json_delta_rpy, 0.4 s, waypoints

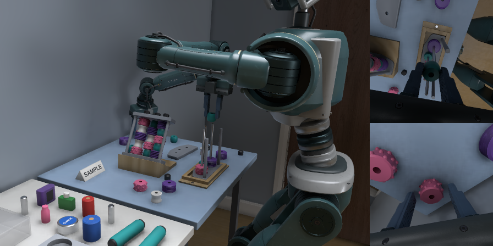R 658 -270 29, 21 -14 -97, 57 83 1, 56. L 282 -58 202, 2 1 -100, -100 8 -2, 28. Base. Camera -58 1092 510, 34 -90 -28, -93 -36 4

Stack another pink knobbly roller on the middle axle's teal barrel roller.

{"right": {"position": {"x": 1.4, "y": -0.2, "z": -3.9}, "rotation": {"roll": 0.0, "pitch": -0.1, "yaw": 0.0}, "grip": 0.23}, "left": {"position": {"x": -5.0, "y": -0.6, "z": -14.0}, "rotation": {"roll": 0.0, "pitch": 0.2, "yaw": 0.0}, "grip": 0.14}, "base": {"forward": -0.2, "left": -0.2, "turn_left": 0.0}}
